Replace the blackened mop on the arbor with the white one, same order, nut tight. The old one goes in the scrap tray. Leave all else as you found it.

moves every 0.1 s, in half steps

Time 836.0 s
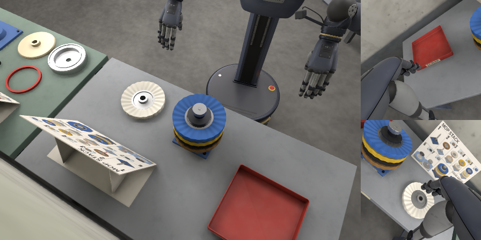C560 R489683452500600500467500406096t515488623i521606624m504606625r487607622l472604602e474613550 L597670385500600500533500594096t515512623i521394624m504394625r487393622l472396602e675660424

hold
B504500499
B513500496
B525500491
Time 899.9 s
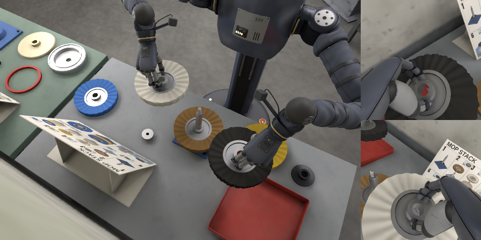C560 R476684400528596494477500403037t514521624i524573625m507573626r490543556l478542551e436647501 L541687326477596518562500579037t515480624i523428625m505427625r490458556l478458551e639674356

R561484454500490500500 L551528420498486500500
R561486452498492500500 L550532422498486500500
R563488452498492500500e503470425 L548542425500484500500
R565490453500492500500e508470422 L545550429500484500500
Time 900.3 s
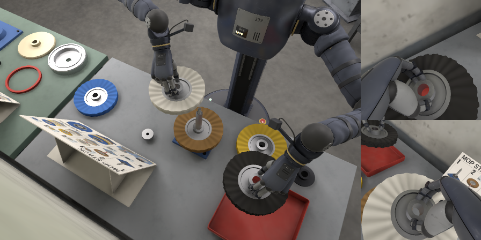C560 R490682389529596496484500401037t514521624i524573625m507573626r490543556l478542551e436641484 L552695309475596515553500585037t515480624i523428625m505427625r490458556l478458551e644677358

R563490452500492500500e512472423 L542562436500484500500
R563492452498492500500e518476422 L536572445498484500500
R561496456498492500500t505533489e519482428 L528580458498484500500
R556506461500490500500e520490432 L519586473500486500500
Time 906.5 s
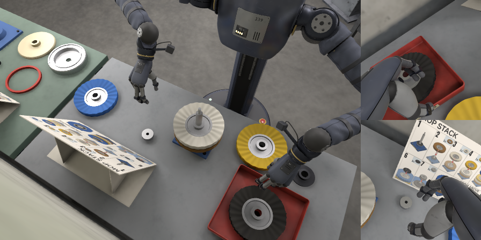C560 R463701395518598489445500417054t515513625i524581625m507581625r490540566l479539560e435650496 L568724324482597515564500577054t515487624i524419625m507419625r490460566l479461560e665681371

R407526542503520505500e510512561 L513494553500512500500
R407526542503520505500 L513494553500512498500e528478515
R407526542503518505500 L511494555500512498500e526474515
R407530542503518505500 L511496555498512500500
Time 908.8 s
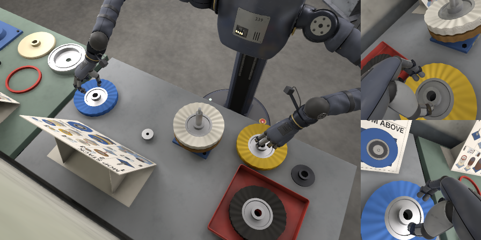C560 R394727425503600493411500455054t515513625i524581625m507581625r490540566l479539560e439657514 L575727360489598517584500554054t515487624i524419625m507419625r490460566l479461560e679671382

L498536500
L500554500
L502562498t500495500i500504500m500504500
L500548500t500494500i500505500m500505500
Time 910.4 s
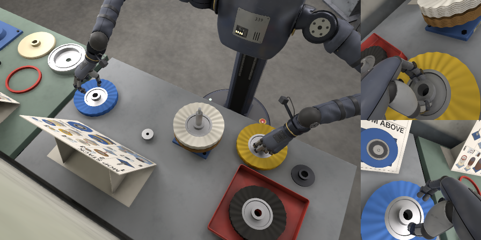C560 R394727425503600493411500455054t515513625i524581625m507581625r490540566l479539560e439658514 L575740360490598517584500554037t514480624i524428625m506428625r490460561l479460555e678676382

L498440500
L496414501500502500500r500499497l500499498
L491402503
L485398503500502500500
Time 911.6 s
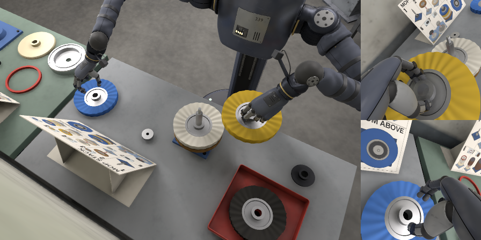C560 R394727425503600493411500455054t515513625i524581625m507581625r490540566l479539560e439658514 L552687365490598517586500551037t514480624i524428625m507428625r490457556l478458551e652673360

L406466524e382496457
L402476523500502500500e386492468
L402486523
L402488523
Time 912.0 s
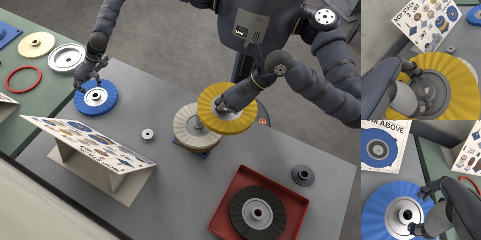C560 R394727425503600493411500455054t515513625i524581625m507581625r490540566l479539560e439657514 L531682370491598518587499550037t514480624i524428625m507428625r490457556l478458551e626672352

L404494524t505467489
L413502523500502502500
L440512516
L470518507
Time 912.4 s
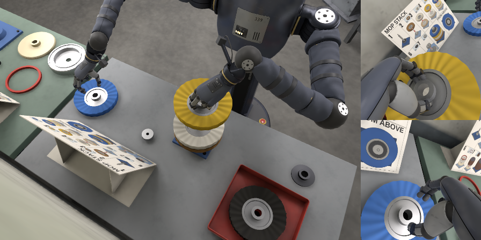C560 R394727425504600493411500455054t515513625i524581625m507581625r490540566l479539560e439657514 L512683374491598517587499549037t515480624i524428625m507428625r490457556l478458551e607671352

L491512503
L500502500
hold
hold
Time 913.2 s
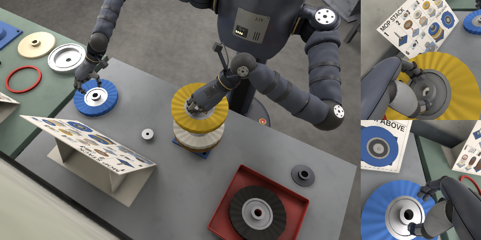C560 R394729425503600493411500454054t515513625i524581625m507581625r490540566l479539560e439658513 L511690374491598517587500549037t515480624i524428625m507428625r490457556l478458551e608675353

R500534500 L502542500
R500538500 L500536500
R502536500 L500546500
R502530500 L502560500e515528507
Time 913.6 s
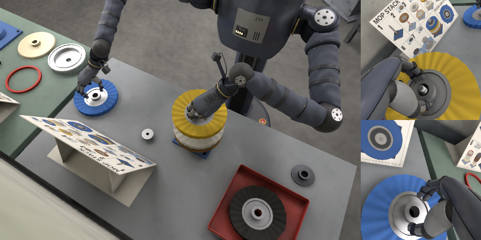C560 R394737425504600493411500455054t515513625i524581625m507581625r490540566l479539560e438659511 L511700374491598517587500549037t515480624i524428625m507428625r490457556l478458551e610681354

R500522500 L502562500e517528507
R502516500t500504500i500496500m500496500 L500554500t502474493i498514497m499512496e513526508
R502510500t500505500i500495500m500495500 L500538500t501491499i499505499m500504499
R500506500i500495500m500495500 L502522500t500501500i500499500m500499500
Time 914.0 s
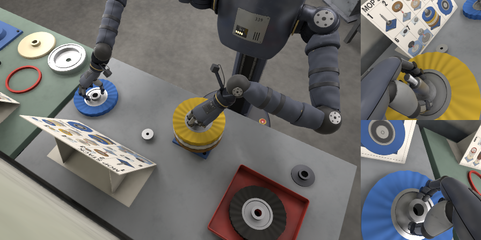C560 R394741424504600493411500455048t515515625i524578625m506578625r490540566l479539560e437659509 L511713374491598518587500549038t516481624i524428625m506428625r490457556l478458551e613687356

Rt500504500i500495500m500495500 L502508500t500502500i500498500m500498500
Rt500504500i500495500m500495500 Lt500502500i500497500m500497500
Rt500504500i500495500m500495500 Lt500503500i500496500m500496500
Rt500506499i500497500m500497499 Lt500510500i500489500m500489500r500502504l500501504
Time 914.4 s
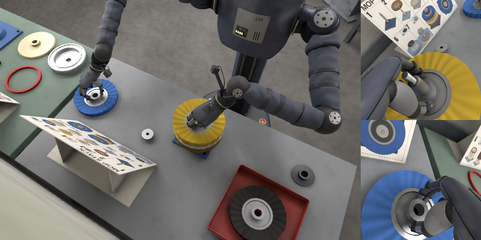C560 R394741424503600493411500455041t515518625i524574626m506574626r490540566l479539560e437659509 L511714374490598517587500549044t516484624i524425625m506425625r490457556l478458551e613687356

Rt501519496i499492498m500491497r500500497l500501498 Lt499508500i500491500m500491500l500501503
Rt502531491i498486496m499486495l501500497 Lm500492500r500502507l501502506
Rt503534489i498483495m499484494r500500497l501501497 Lt500501500r500500504l501501503
Rt503534489i498482496m499482494r500500497l501501497 Lm500497500r500500504l500500503
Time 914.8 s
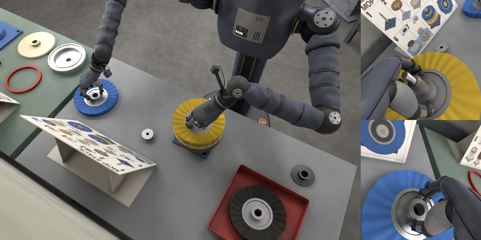C560 R394741424504600493411500455037t515520624i523572625m506573625r490540564l479539557e437659509 L511714374490598517587500549061t515492624i524416625m506415625r490459562l478460556e613688356

R500496500r500500497 L500498500t500499500l500500502
R500484500500498500500i498482495m500483494r500500497l500500498 L500488500500498500500m500499500r500500502
R500466500500494500500r500500497l500500498 L500470500500494500500m500501500
R504436499500490500500 L502446502500490500500m500502500r500501501l501500501
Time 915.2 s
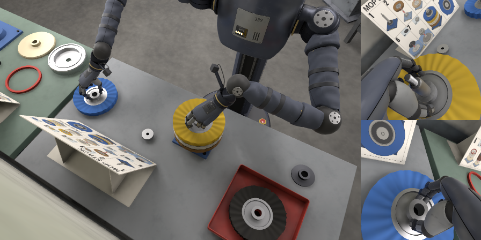C560 R394739425504600493412500453037t515520624i523572625m506572625r490540560l479540554e438659511 L511711374490598517586500551062t515491624i524416625m506413625r490459565l478461559e612686356

R513408496500484500500r500501497l500501498 L504424503500486500500t500496500i500504500m500504500r500501501
R522396490500480500500 L508414499498480500500t500495500i500505500m500505500
R533398484500478500500 L519416493498478500500m500505500
R547406478500478500500r499501499l500501499 L544448479498478498500t500497500i499502500m500502500
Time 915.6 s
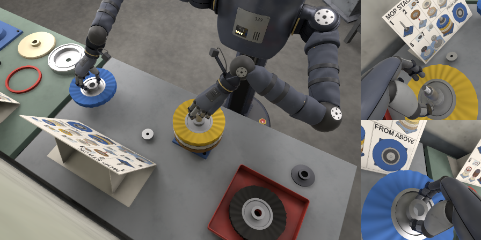C560 R398721423505600494418500443037t515520625i523572625m506572625r491541557l479541552e440657517 L512696374488598515579500561054t515487624i524420625m506418625r490460566l479461559e608678353

R557412474500476500500 L571486468498478498500t500490499i499505499m500505499r500500498l500500498e558482492
R568420469500476500500 L584510462496478497500t500498500i500502500m500501500r500500501l500501500
R577428465500476500500r500502499 L586522462496480497500t500502500i500499500r500500501l500500501
R582440462500478500500 L582528464497482495500
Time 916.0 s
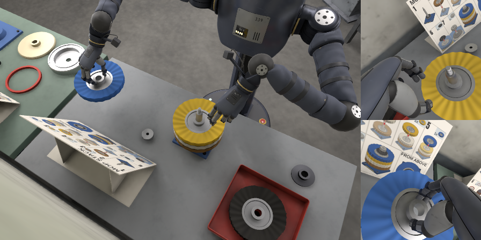C560 R413701416505600495431500427037t515520625i523572625m506572625r490542556l478542551e440656517 L530694366487599511567501575046t515483624i524422625m506421625r490460566l478461559e624676353

R584450462500478498500e494482479 L579530465497482495500
R588456461500478498500e492478474 L579528465497482495500
R592460460500478500500e490480466 L581528466499482496500
R592466460500480500500e490476464 L582528464499482496500
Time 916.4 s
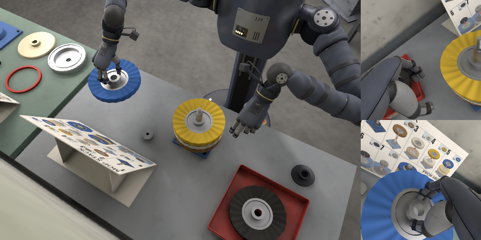C560 R433692408506600496444500417037t515520625i523572625m506572625r490543556l478542551e438652511 L548700358489599507556500583050t515485624i523421625m506421625r490460566l478461560e642677358

R593470458500480500500 L580526463497482495500
R595476458500482498500 L580528463497482495500
R595482458500482498500 L579530465499482496500
R595482456498482500500 L582530464499482496500
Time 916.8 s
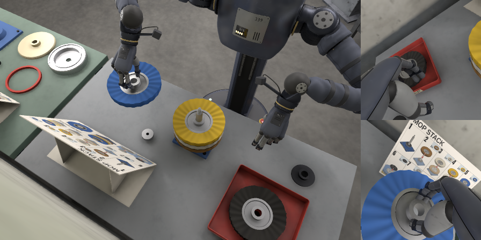C560 R454687399507600497457500410037t515520625i523572625m506572625r490543556l478542551e436646500 L565707350491600504543500590050t515485624i523421625m506421625r490460566l478461560e660675366

R597484456498482500500 L580528463499482496500
R597486458500482500500e501468427 L579530465499482496500
R595488458500482500500e505464424 L579532465497480495500
R595486456500482498500e510466421 L579532465497480495500
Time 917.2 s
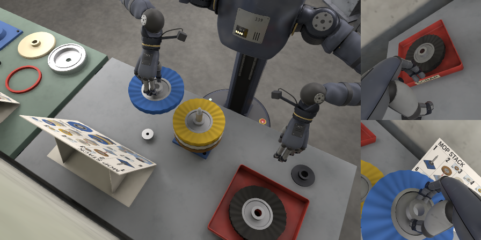C560 R475684390507600498470500405037t515520625i523572625m506572625r490543556l478542551e436640484 L583713342494600502530500595050t515485624i523421625m506421625r490460566l478461560e674670376

R597486456500482498500e515470417 L579532465499480496500
R597486458498482500500e521472416 L578534463499480496500
R595488458498482500500e527474415 L575536465499482496500
R593494458500482500500e531478416 L571540468499482494500
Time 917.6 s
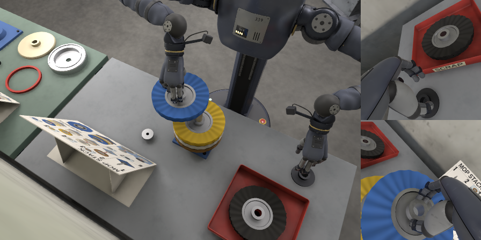C560 R497682380508600499483500401037t515520625i523572625m506572625r490543556l478542551e441633465 L601721334497600500516500599050t515485624i523421625m506421625r490460566l478461560e683663385

R586500462500482500500e532486422 L564540473499482494500
R561510474498486500500e522498447 L542534481498486498500
R533518486498490500500e511506470 L522526492500490498500
R511512496e504504489 L509512497
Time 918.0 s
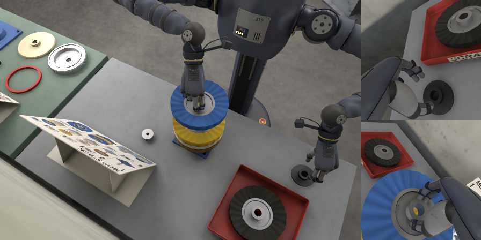C560 R511685374507600500494500400037t515520625i523572625m506572625r490543556l478542551e447632452 L611729330500600500505500600050t515485624i523421625m506421625r490460566l478461560e684662387

hold
hold
hold
R500512502 L500506502
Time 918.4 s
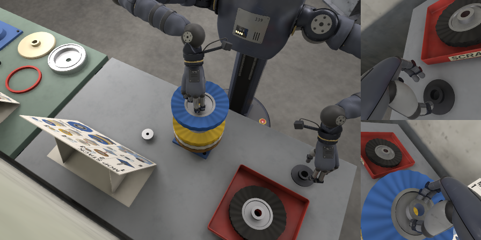C560 R511685374508600499495500400037t515520625i523572625m506572625r490543556l478542551e447632452 L611729330500600500504500600050t515485624i523421625m506421625r490460566l478461560e684662387

R500526502 L500514502
R500538502 L500526502
R500544500 L500536502
R500542500 L502542502
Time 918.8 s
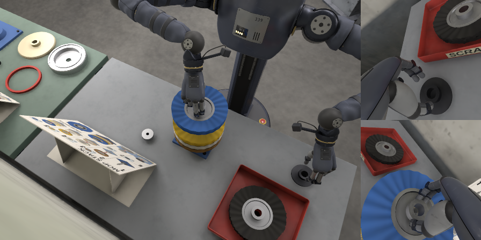C560 R511692374508600499495500400037t515520625i523572625m506572625r490543556l478542551e446637451 L611734330500600500504500600050t515485624i523421625m506421625r490460566l478461560e684664386

R500538500 L504542501
R500542502e499518494 L502534500
R502546502t503527493i499487497m500488496e499520492 L500524502t500496500i500504500m500504500
R500536502t501509498i500495499m500496499e499518494 L500516502t500495500i500505500m500505500
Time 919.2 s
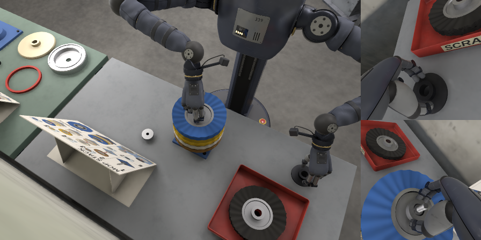C560 R511703374508600499495500400037t515520625i523572625m506572625r490543556l478542551e445641449 L611743330500600501504499600048t515485624i523422625m506421625r490460566l478461560e683666385

R500522502t500499500i500501500m500501500 L500510500t500495500i500505500m500505500
R500508502t500498500i499502500m500502500 Lt500496500i500505500m500505500
Rt500497500i499503500m500503500 Lt500496500i500505500m500505500
Rt500496500i500504500m500504500 Lt500501500i500504500m500505500
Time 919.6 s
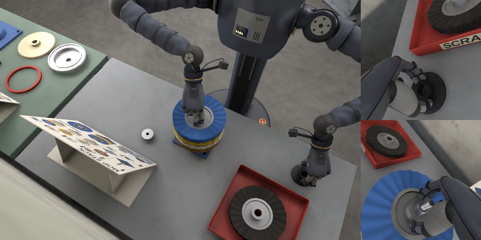C560 R511706374508600499495500400043t515517625i523575625m506575626r490543556l478542551e445643448 L611744330500600500504500600038t516480625i524428625m506428625r490460566l478461560e682667385

Rt500490500i500512500m500511500r500498504l501498503 Lt500495499i500502499m500502499
Rt500492500i501508500m500508500r500499503l500499503 Lt501482496i499507498m500508497r500500498l501500498
R500500500t500495500r500498506l500498505 Lt502469491i499513497m499513495r500500497
Rt500499500l500499503 L500496500t503466489i498515497m499515495r500500497l501500497
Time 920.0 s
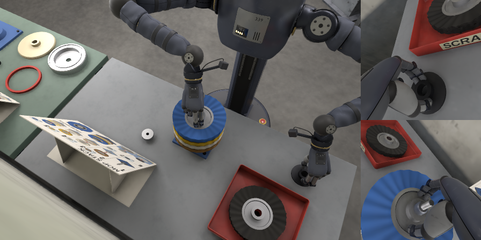C560 R511706374508600499495500400061t515509625i524584625m506584626r490542560l478540555e445643448 L611744330500600501504499600034t516478624i524430625m506429625r490460564l479461558e682667385

R500494500r500500504 L500484500498502500500t503467489i498516496m499516494r500500497
R500482500500498500500r500500502l500500502 L500466502498506500500i498517496m500517494r500500497l501500498
R500466502500496500500r500500502 L493436505500512500500i498517495r500500497l500500498
R500450502500494500500r500499503l501499503 L484410507500518500500r500500497l500500498
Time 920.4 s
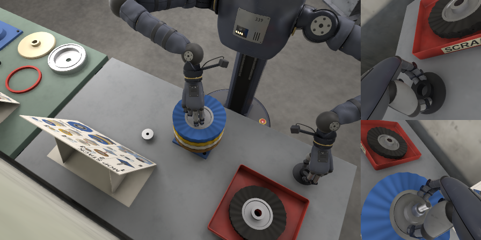C560 R511704374508600500496500400061t515509625i524584625m506584626r490541564l478540557e445641449 L611739330501600500508500600033t516478624i523430625m506429625r490460562l479461556e684664387

R491440503500492500500t500504500i500498500m500497500r500499501l501500501 L469400515500524500500
R481440503500490500500t500502500i500499500m500499500r500500501l501500501e495472528 L455406523500526500500t502467488r500499497l500499498
R459460501500490500500t500504500i500498500m500498500e489484537 L441414526500526500500
R439486499500490502500t500499500i500501500m500501500 L430424530500526500500
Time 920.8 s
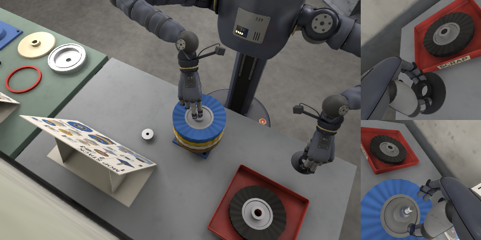C560 R507691374507600500503500400057t515511625i524583625m506583626r490540566l479539559e444636455 L602717335500600500528500596033t515478624i523430625m506429625r490459558l478460553e684661387

R431508502500490502500i500501500 L423434535502524500500r500499498l500499498
R431520502500492502500i500501500 L416440538502524500500e456526448
R431522502500492502500 L414448540500524500500
R433524502500492502500 L411454541500524500500r499498499
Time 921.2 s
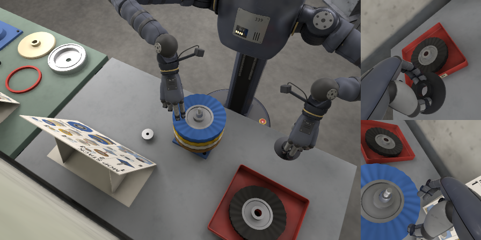C560 R491694374506600500510500401058t515510625i524584625m506583626r490540566l479539559e439641464 L583703342501600500545500589033t515478624i523430625m506429625r490458556l478459551e674667376

R435526503500492502500 L409460543500522500500
R435528501500492502500 L407462542500522500500
R435530501500492502500e492518525 L405466542500522500500
R439536501500492502500e495516517 L405470544500522502500
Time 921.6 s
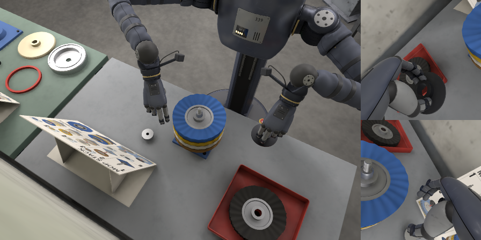C560 R478700374505600501516500401058t515510625i524584625m506583626r490540566l479539559e437646471 L566696350501600500558500581033t515478624i523430625m506429625r489457556l478459551e654672361

R445542502499492504500 L407472544500520502500
R447546503499492504500 L407474544500520500500
R453550502500492502500 L405474544500520500500
R459558503500490502500 L405476544500520500500e396486482
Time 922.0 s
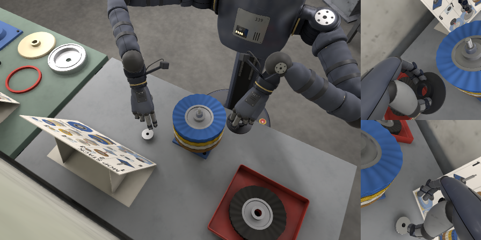C560 R465711374502600501523500403058t515510625i524584625m506583626r490540566l479539559e436651473 L542690361501600500572500570033t515478624i523430625m506429625r489457556l478459551e630673353

R467562502499490504500 L407474544500520502500e398482490
R475564502499492504500 L406476546500520502500e403484495
R486560501500492502500 L407480544500522500500
R492552501498494502500 L413488542500522500500
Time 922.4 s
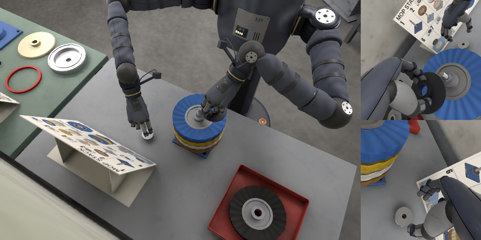C560 R459725374500600501530501405058t515510625i524584625m506583626r490540566l479539559e436658473 L520686370501600500582499557033t515478624i523430625m506429625r489457556l478459551e607669352

R496536499 L438502530500516502500
R500522502500498500500 L467514516500512502500
R504508501 L491510505
L502502500502502502500
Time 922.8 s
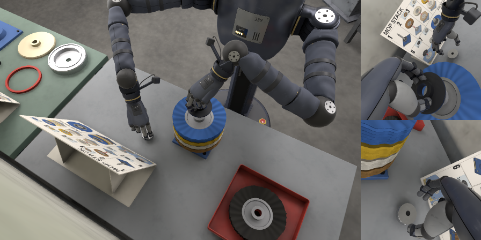C560 R458731375500600500531500405058t515510625i524584625m506583626r490540566l479539559e436660472 L511687374501600499587500549033t515478624i523430625m506429625r489457556l478459551e599670353

L502498500
L500498502
hold
hold
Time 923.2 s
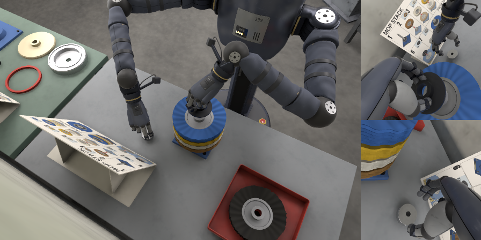C560 R459731374500600500531500405058t515510625i524584625m506583626r490540566l479539559e436660472 L511688374500600500587500549033t515478624i523430625m506429625r489457556l478459551e600670353

hold
hold
L502498502
hold
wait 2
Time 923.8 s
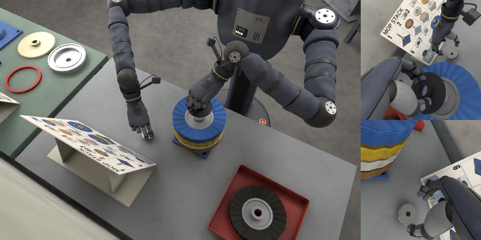C560 R459730374500600500531500405058t515510625i524584625m506583626r490540566l479539559e436660472 L511688375500600500587500549033t515478624i523430625m506429625r489457556l478459551e600670353

R500508500 L502508500
R500520500 L502522502
R500540502e502508490 L500536502
R498552502 L500542500t504467488
